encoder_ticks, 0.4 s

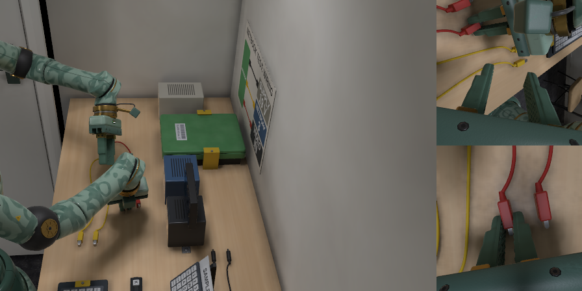R joints 43 -2 -56 60 71 -89 -25, 449 54 18, -4 31 -95, 99 11 0, 11. L joints 33 41 -44 101 110 -84 32, 408 115 146, -6 -70 -72, -44 -62 64, 37. Torso joints 414. Base. Camera 398 -927 1064, 23 74 -64, 97 -23 8
2532,2029,1412,2731,2851,1037,1760,11,2427,2509,1550,3200,3301,1096,2410,37,414,0,0,2048

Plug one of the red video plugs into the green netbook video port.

2534,2032,1413,2744,2856,1025,1772,0,2427,2509,1550,3200,3301,1096,2410,37,414,0,0,2048
